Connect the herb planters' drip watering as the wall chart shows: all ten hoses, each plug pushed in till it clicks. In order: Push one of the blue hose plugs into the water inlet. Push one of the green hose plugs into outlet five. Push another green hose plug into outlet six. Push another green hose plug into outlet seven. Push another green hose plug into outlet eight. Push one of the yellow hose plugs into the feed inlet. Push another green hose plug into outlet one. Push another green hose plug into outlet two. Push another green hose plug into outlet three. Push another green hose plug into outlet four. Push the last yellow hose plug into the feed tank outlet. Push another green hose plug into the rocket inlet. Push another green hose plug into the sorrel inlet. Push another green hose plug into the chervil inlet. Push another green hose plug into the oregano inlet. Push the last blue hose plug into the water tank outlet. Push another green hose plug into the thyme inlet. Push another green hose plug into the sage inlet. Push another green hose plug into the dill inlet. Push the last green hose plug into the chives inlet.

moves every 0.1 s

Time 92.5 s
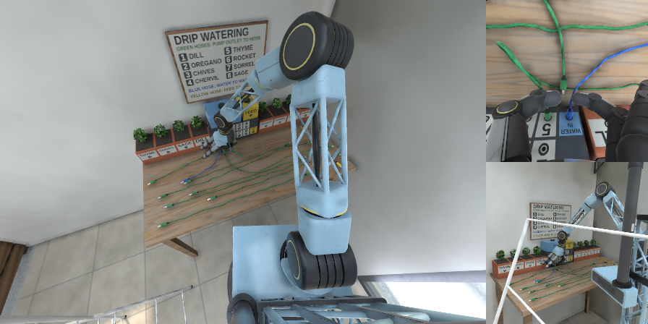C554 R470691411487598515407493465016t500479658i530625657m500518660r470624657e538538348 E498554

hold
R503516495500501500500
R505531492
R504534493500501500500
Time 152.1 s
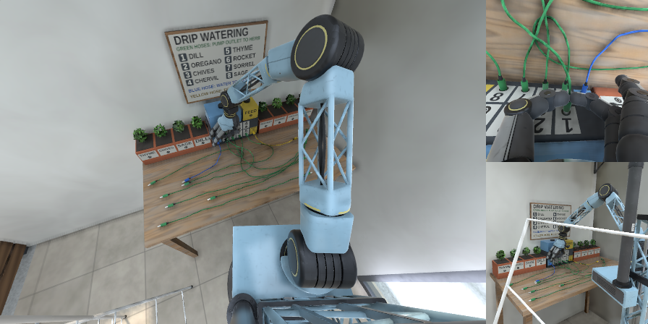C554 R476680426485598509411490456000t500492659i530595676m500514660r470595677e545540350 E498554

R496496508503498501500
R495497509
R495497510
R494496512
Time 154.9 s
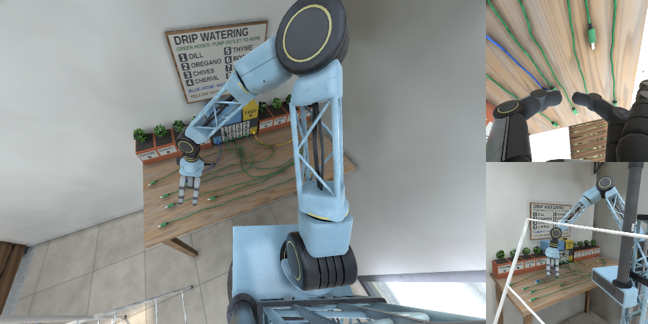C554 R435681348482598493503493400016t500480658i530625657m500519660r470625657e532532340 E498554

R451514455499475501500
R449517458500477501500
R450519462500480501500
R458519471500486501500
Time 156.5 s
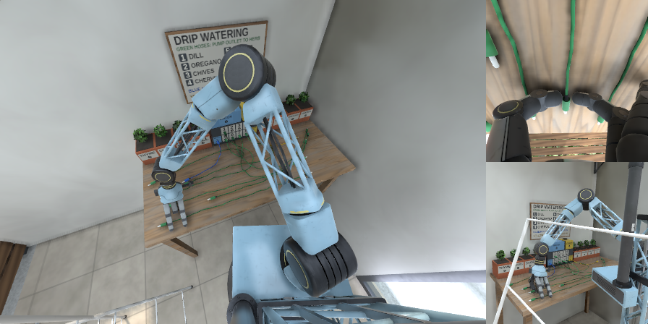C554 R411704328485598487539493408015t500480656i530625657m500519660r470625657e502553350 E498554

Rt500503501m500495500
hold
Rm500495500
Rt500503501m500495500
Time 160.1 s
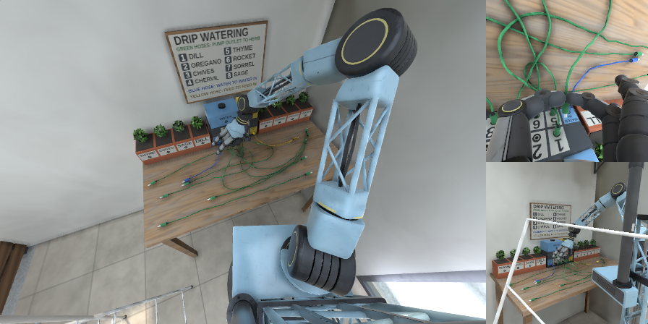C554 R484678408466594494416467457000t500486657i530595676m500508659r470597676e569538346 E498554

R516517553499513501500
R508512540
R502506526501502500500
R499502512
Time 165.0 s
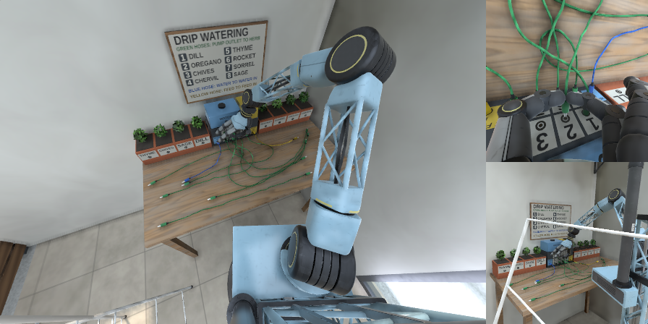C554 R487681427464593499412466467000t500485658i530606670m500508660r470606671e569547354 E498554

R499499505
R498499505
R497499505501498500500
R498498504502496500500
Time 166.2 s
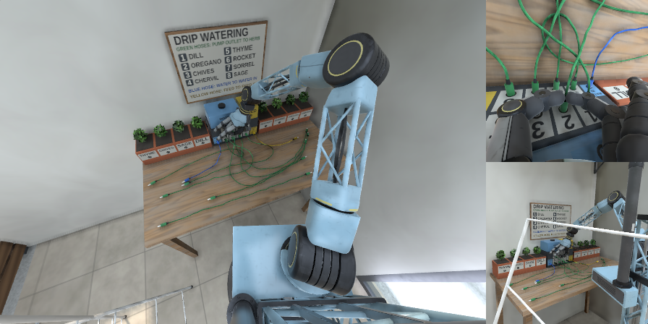C554 R485680432463593498416466458001t500484659i530611668m500508660r470611667e570551357 E498554

Ri500497502m500491495r500497502
hold
Rt500508495i500497502m500490494r500496502
Rt500509495i500496502m500489494r500496502
Rr500496502
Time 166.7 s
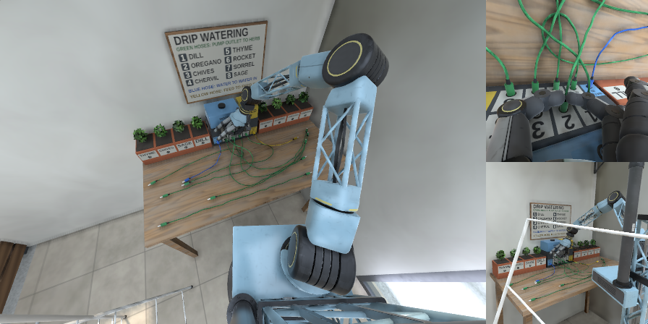C554 R484680432463593499416466458001t500484659i530606671m500508660r470606670e570551358 E498554

R498499505t500506496i500502499m500493495r500502499
R499499501t500500498i500513492m500502499r500511493
R500499498t500496499i500517488m500509500r500515490
R501499496t500495500i500513490m500510501r500514490
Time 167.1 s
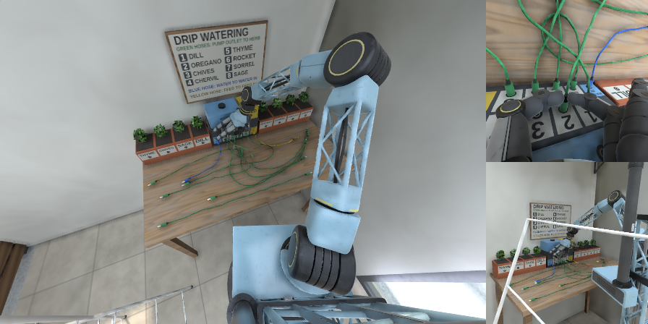C554 R485680431462593499416466458007t500482658i530619662m500513659r470617663e570550357 E498554

R504498492t500495499m500509501r500511492
R508497488i500505496
R522494480500501499500t500499500i500505496m500501500
R537490474501504499500
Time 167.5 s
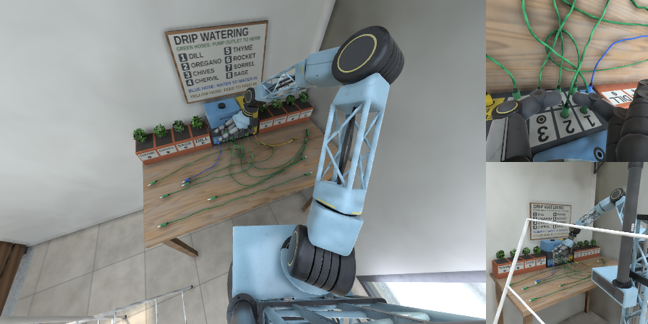C554 R491678425463593500415467459017t500479658i530624658m500519660r470623658e573546353 E498554

R553490477501507498500
R564493486501509497500r500502498
R569498498501511496500i500502498
R570499506501512496500
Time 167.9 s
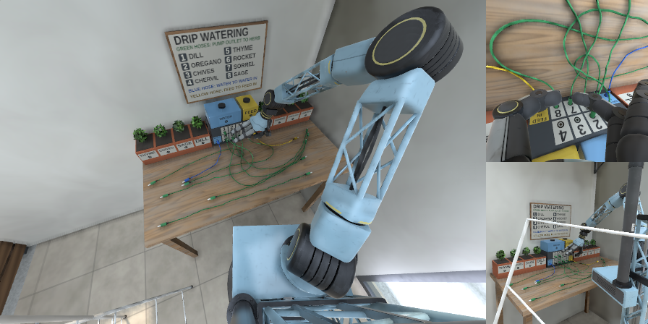C554 R517676420467594507409471470016t500479658i530623659m500519660r470623659e583536340 E498554

R569501512501513496500
R568503515501513495500
R567505518501514494500
R566505520501514494500
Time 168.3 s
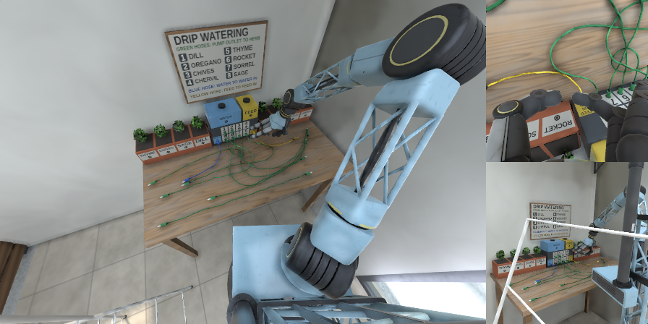C554 R545677427475596514403477488016t500479658i530623659m500519660r470623659e589534334 E498554

R566506523501515494500
R566508524501515494500
R565509525501514494500i500503497
R564510525501513494500
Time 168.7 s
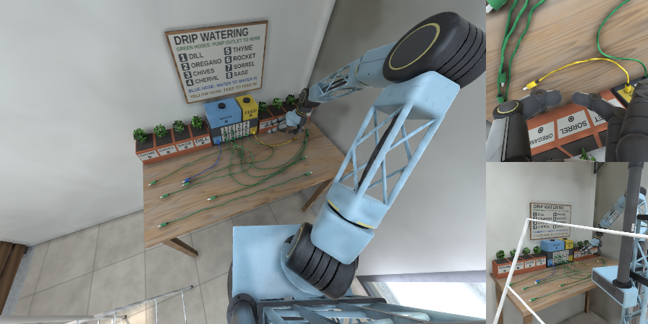C554 R572680436486597519402484507016t500479658i530623659m500518660r470623659e592537335 E498554

R564512526500513494500
R563513527500513495500
R562516527500512495500
R560518526500510495500
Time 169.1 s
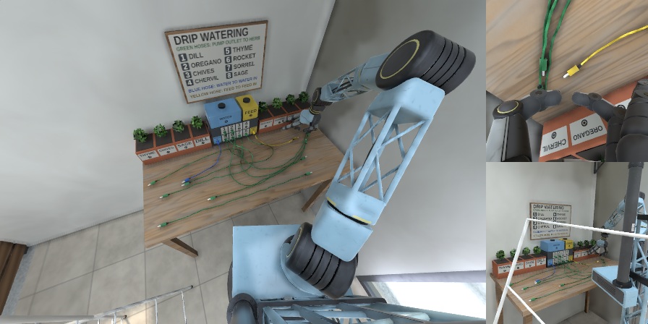C554 R598686447495598520404490525016t500479658i530622659m500518660r470623659e596545342 E498554

R549518522501507496500
R537516517501505497500
R520509509
hold
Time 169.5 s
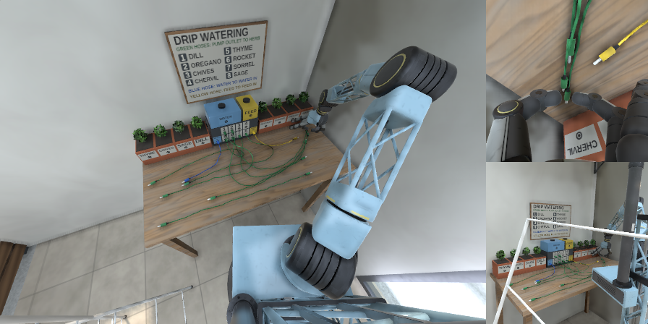C554 R612692452499598520405493530016t500479658i530622659m500518660r470623659e600553347 E498554

R499500501
hold
R500502499500500500500
R499512493500501500500
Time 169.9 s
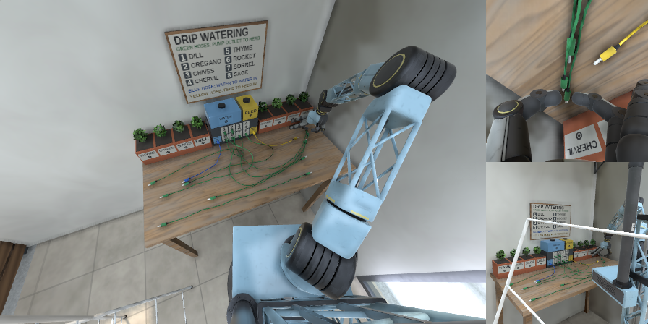C554 R612692452499598520405493530016t500479658i530622659m500518660r470623659e600553347 E498554

R498524487500503500500
R498528488500503500500
R499524493
R500514498
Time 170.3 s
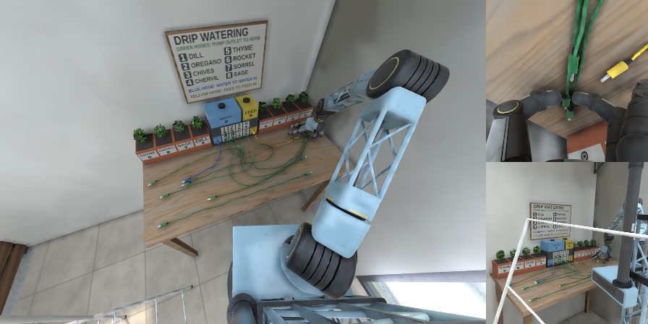C554 R611702448500598520406493533016t500479658i530622659m500518660r470623659e600556349 E498554

hold
hold
Rt500502500i500502498m500499501r500502498
Rt500505500m500496500
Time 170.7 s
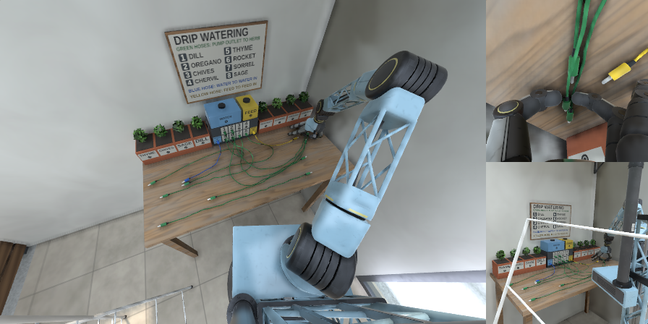C554 R611703448500598520406493533015t500480658i530622660m500518660r470622659e600556350 E498554

Rm500495500
Rt500505500i500503497m500495500
Rt500504500m500495500
Rt500504500m500495500
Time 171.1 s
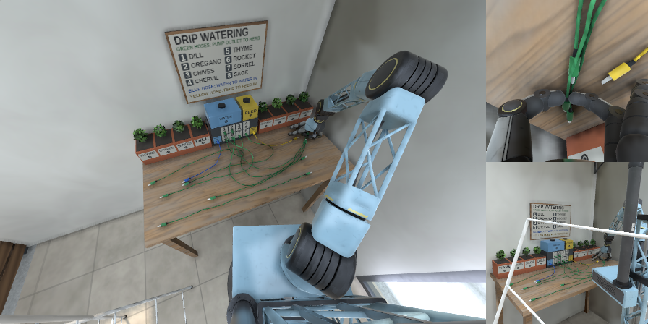C554 R611703448500598520406493533005t500485658i530621660m500513660r470622659e600556350 E498554

Rt500499500m500495500
Rt500502498i500503497m500496498r500502498
Rt500506496i500499500m500490494r500499501
Rt500510494i500496503m500485491r500495504
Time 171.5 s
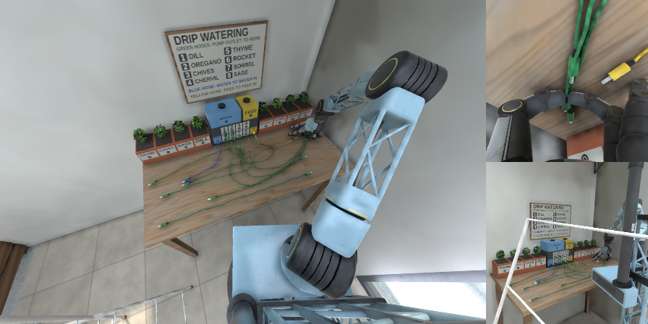C554 R611703448500598520406493533002t500486658i530618663m500511659r470621661e600556350 E498554

Ri500494505r500492506
Rt500506497i500495504m500490495r500491507
Ri500496503m500492496r500492506
Ri500496503m500490495r500492505
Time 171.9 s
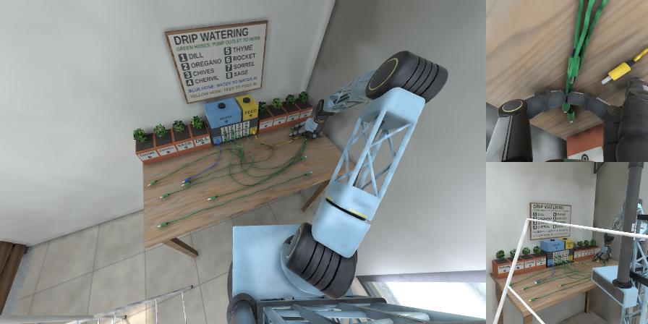C554 R611703448500598520406493533001t500486658i530612667m500510660r470611668e600556350 E498554

Ri500496503r500496503
R500499500t500508496m500488493r500497502
R499487498t500509495m500486492r500496502
R498471495500498500500i500497502r500499501
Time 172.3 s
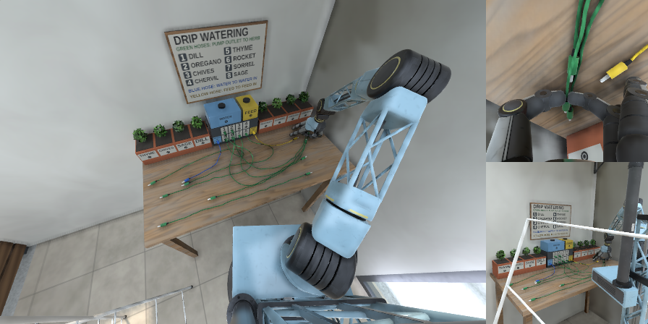C554 R611700448500598520406493533001t500486657i530609669m500510659r470605672e600555348 E498554

R491452491500495501500i500498501m500487493r500498501
R483443487500493503500t500507496m500488494r500497501
R470443483500491504500t500508496i500499501m500487493r500499501
R459450481499489505500t500509495i500496502m500485492r500498501
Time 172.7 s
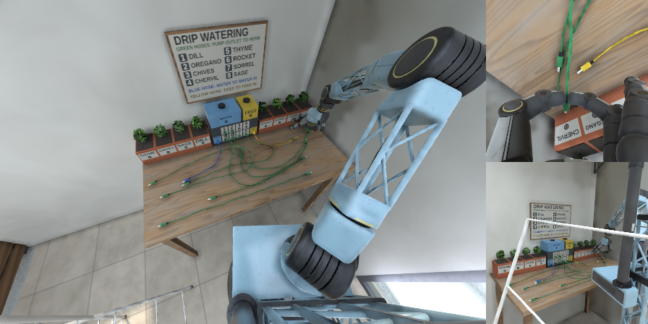C554 R602678442494598521403489523001t500486658i530608670m500510660r470605672e599542337 E498554

R448461480498488505500i500496502r500497501
R441471480498487505500i500498501r500502498
R435481480498487506500i500497502
R433489480498487506500i500496502
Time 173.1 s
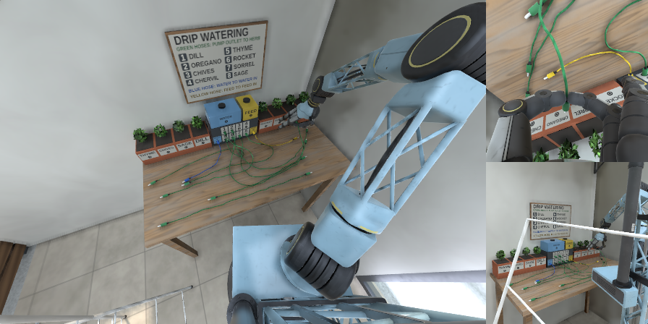C554 R578667434484597517402483506001t500486658i530603673m500510660r470600675e595533328 E498554

R433496482498486506500i500497501
R432500484498486506500
R431504485497486506500i500498501
R431508487497487506500i500496502
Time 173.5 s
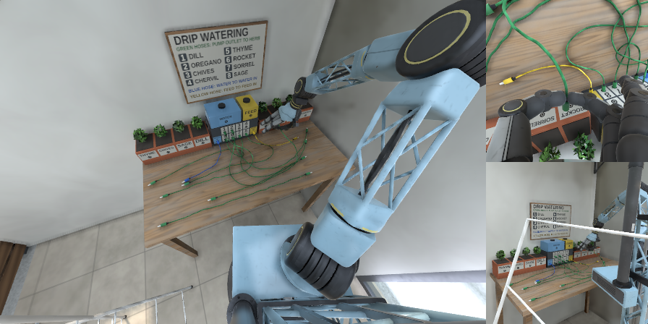C554 R550667428475596510404476487001t500486658i530600674m500510660r470601675e591532329 E498554

R431511489497487505500i500495502m500487492
R432513491497487505500t500508496m500488493
R433516494497488505500t500507497i500497501m500490495
R434517497498490505500t500505498m500492496e482518529
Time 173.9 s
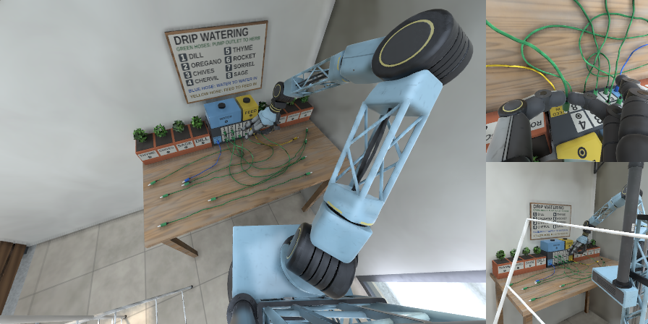C554 R522673425468595501409469472001t500486658i530595676m500510660r470601675e586537338 E498554

R437519502498491504500
R441520506499493503500
R457516510499496502500m500493496
R474510509t500506497m500491495
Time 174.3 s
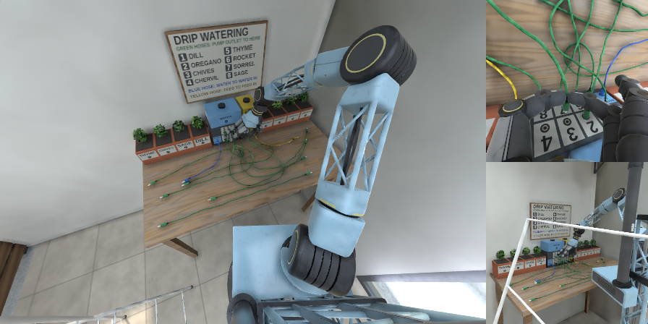C554 R501680427465594496413466465001t500486658i530594676m500511660r470601675e578546351 E498554

R489504506t500507496m500490494
R497502503501500500500t500505497m500493496
hold
hold
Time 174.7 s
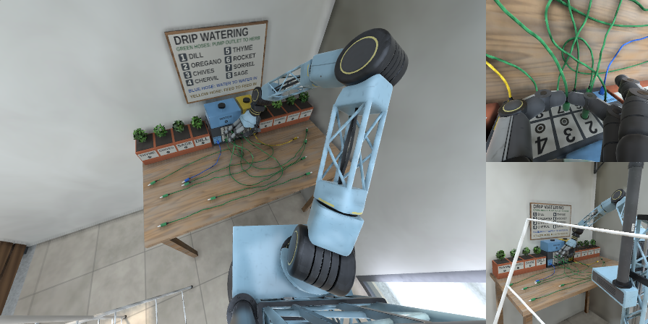C554 R499681428465594497413466465001t500486658i530594676m500511660r470601675e576547353 E498554

hold
hold
hold
hold
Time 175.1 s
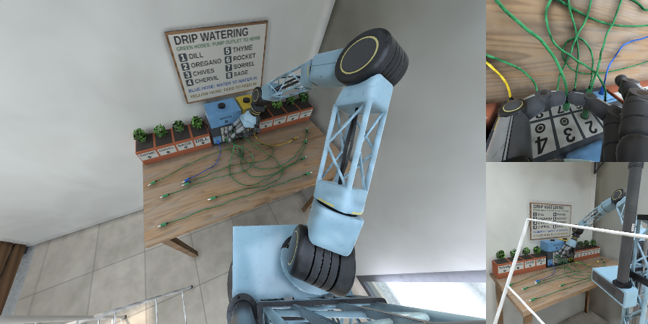C554 R499681428465594497413466465001t500486658i530594676m500511660r470601675e576547353 E498554

hold
hold
R500500500502501501500
R499500501506503502500
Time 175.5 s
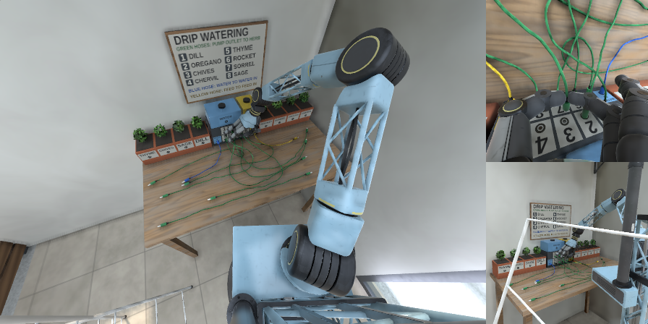C554 R499681428464593499413466465001t500486658i530594676m500511660r470601675e576547353 E498554

R499501503510505504500
R498501504512506505500m500492496
R498501504512507505500t500506497m500490495
R498500504510505504500t500507496m500489494
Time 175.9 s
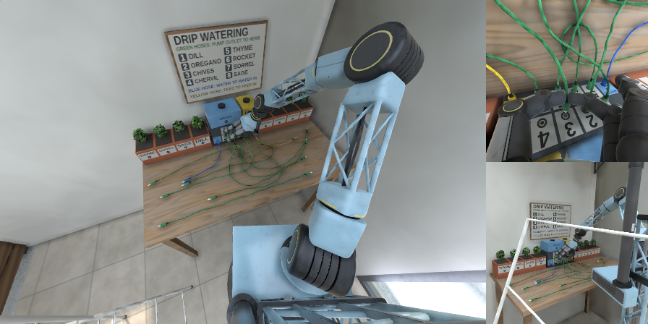C554 R498681430459590516412466467001t500486658i530594676m500511660r470601675e578544349 E498554

R498500504507503502500t500508495m500487492
R499500506t500508496m500488494
R498500505t500505497m500493496
R498500505500499500500
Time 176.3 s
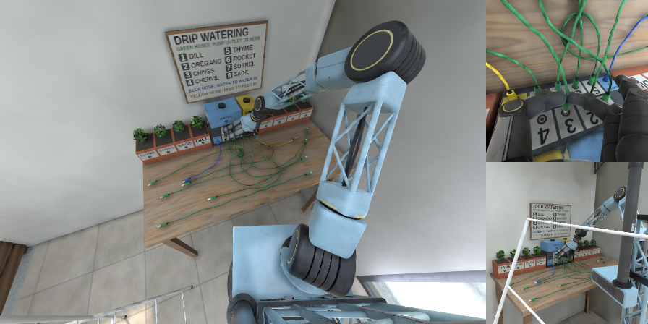C554 R497681433458589521412466467001t500486658i530594676m500511660r470601675e578543348 E498554

R498499505499496500500
R497498505498494500500
R498497506498493499500t500506497m500491495
R497497506498494499500t500507496m500489494
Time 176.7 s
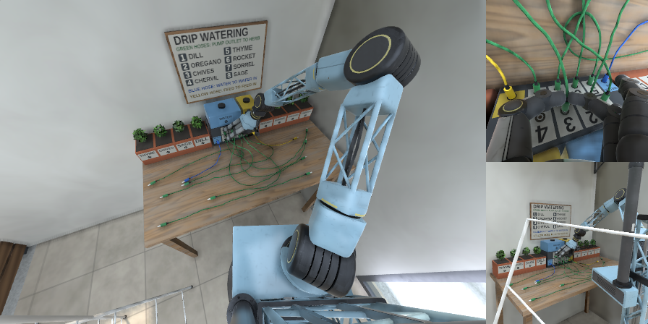C554 R496681434458589515414466461001t500486658i530594676m500511660r470601675e580546351 E498554

R496498506498495499500m500488494
R496499507499496500500t500509495m500487492
R495499508m500485492
R494498509500499500500t500510495m500485491
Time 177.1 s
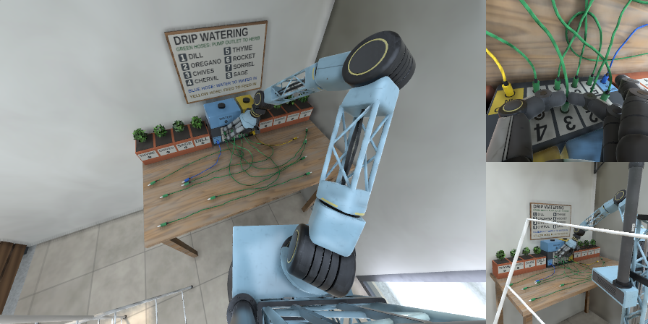C554 R496681435457590512416466458001t500486658i530594676m500510660r470601675e580549353 E498554

R493498510
R494499509
hold
hold
hold
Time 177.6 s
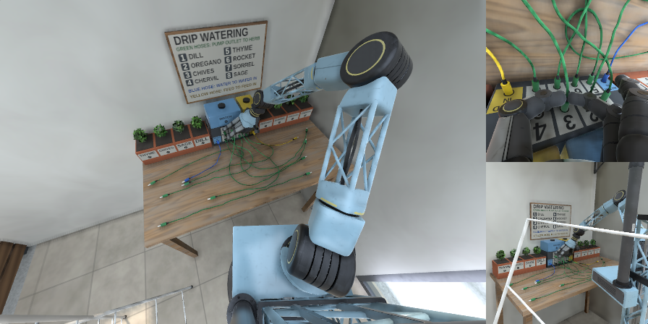C554 R496681436458590512416466458001t500486658i530594676m500510660r470601675e580549353 E498554

R497499504t500509495i500502499m500486492r500506497
R499499501t500503498i500513493m500494496r500513492
R500499498t500496499i500517491m500504499r500518487
R502499495t500493500i500522486m500508500r500512491
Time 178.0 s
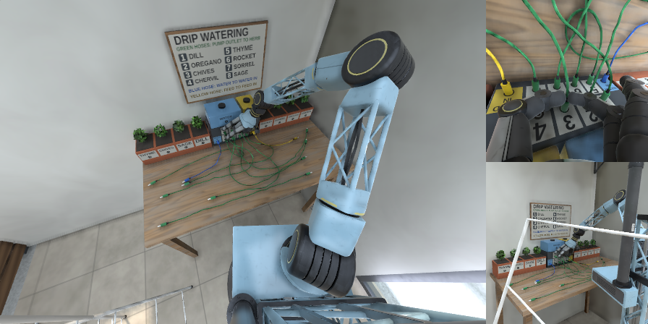C554 R496681436458590512416466458003t500485658i530605671m500511660r470612668e580548352 E498554

R503498491t500493500i500519487m500508500r500509493
R505497485i500514489m500506501r500508493
R504494469500497499500t500498500
R503491451500493499500m500501500
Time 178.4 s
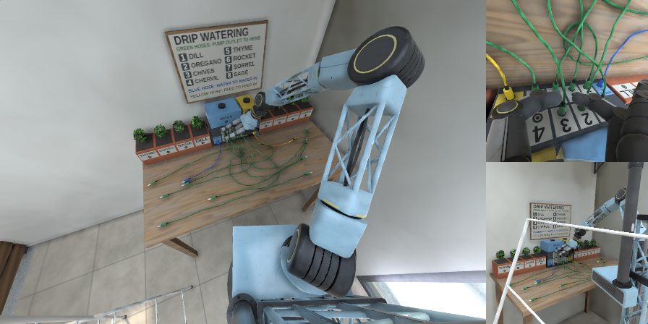C554 R497680429458590512416466457016t500479657i530622659m500519660r470623659e582545348 E498554

R494491438500489498500i500504497
R485493434500486497500
R475496434500483496500i500503497m500499500
R470498435500481496500
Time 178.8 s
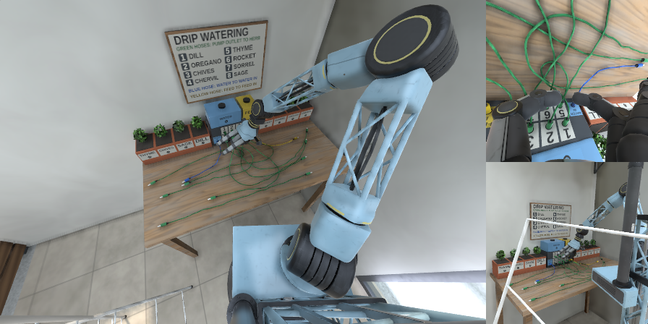C554 R492676403460591505425470441017t500479657i530625657m500519660r470624657e581535339 E498554

R467500437501480496500
R464501439501479496500
R461501440501479497500
R460502441501478497500e468491498
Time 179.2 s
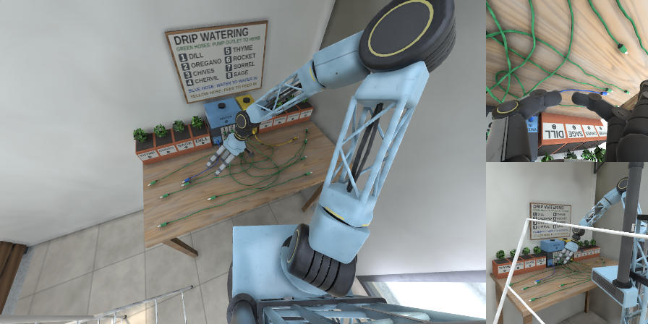C554 R478677378464593496443475422016t500479657i530625656m500518660r470624657e571530336 E498554

R459503443502478497500e463492499
R457503443502478496500e460495500
R457504445502478497500e460498502
R457505448503479497500e461501504
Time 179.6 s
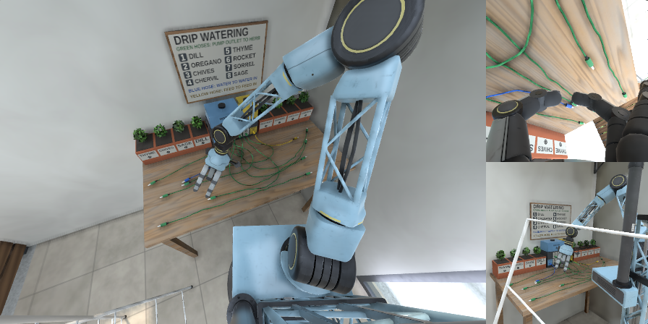C554 R461678354471595490469481407016t500479657i530625656m500518660r470624657e555527335 E498554

R458505451503480498500e461503506
R459506453503481498500
R458507453503481499500e459509509
R455508451503481499500e463520520
